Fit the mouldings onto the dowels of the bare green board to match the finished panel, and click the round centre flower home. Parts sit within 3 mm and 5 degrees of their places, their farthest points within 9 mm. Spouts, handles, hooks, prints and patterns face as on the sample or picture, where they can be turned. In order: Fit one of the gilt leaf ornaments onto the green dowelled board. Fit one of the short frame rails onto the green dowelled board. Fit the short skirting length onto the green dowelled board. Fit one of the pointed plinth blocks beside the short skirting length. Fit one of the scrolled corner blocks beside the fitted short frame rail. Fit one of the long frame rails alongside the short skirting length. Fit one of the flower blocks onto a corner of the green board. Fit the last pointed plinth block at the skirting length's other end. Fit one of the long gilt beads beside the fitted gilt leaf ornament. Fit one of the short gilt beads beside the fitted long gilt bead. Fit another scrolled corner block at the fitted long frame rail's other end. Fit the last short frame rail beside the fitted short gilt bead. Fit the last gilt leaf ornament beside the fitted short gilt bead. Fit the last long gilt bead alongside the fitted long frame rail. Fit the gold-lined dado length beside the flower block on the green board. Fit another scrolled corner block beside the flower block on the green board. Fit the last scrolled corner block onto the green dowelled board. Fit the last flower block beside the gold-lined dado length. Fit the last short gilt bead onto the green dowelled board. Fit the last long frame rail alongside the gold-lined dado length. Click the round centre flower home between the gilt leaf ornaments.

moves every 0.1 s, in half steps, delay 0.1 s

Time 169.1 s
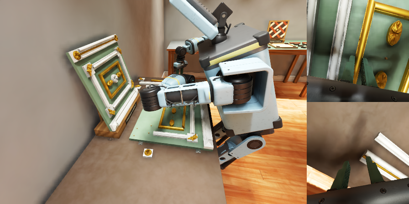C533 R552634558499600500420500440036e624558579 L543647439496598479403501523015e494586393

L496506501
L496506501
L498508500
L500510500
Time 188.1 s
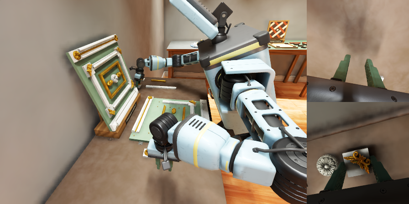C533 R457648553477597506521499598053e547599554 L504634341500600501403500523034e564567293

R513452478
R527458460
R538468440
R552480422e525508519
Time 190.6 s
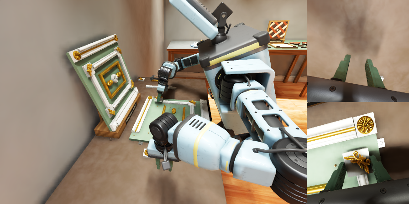C533 R504645485477597504520501598053e548605552 L504634341500600501403500523034e564567293

R500510500
R500512500
R500510500
R502506500
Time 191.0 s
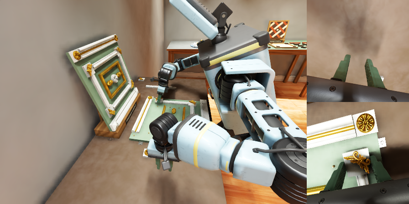C533 R504647485477597504520500598053e549606552 L504634341500600501403500523034e564567293

R504506499
R502508500
R500508500
R500510500
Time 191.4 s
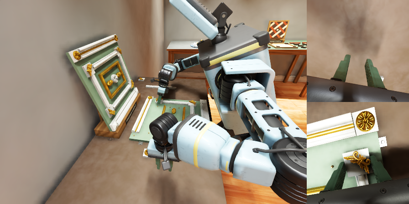C533 R504649485477597504520501598053e550607552 L504634341500600501403500523034e564567293

R500512500
R502516500
R500518500
R500516500
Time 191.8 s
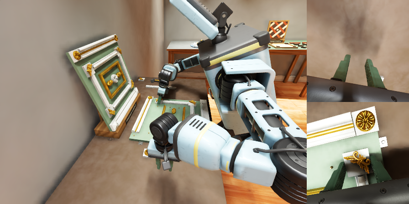C533 R504650485476597504520501598053e550607552 L505634341500600501403500523034e564567293

hold
hold
R500508500
R500502498500500500519
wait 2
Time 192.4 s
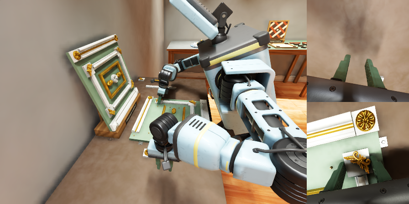C533 R504650485477597504520500598054e550608552 L505634341500600501403500523034e564567293

hold
R500496500
R500488500
R500478500
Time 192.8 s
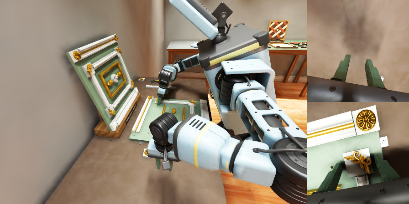C533 R504650484477597504520500598072e550608552 L504634341500600501403500523034e564567293

R500468500
R498462502
R494462515
R488466534500502502500
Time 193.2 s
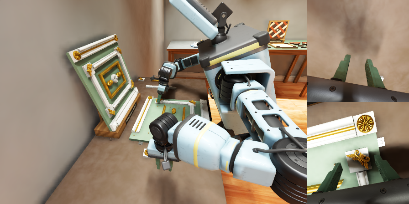C533 R504644485477597504520500598072e549605552 L504634341500600501403500523034e564567293

R481472557
R474478576501500504500e532466546
R466482595501500504500
R462486608501502504500
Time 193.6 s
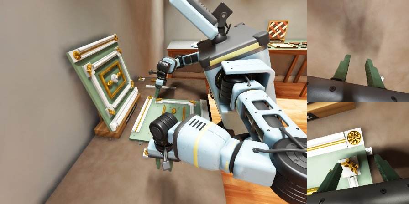C533 R500637496475597505520500598072e553600559 L504634341500600501403500523034e564567293

R461490614501502506500
R461492614503502506500
R461494614503502506500
R460496612e536474526
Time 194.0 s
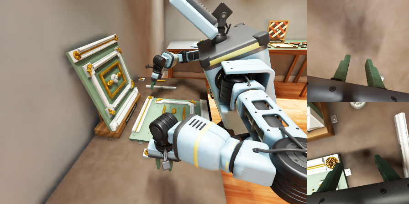C533 R491635520472596506522500598072e563594569 L504634341500600501403500523034e564567293

R461498614501500506500
R459498614503502506500
R460504612503502506500
R460502612
